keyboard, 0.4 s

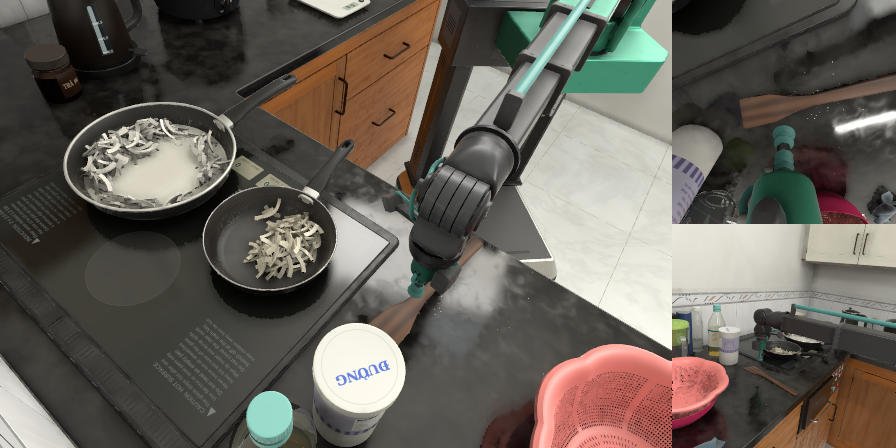R 163 549 339, 0 100 -1, 71 1 71, 40. Camera 612, 6 77 64, 100 -8 0

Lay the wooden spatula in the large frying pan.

> f8 w1
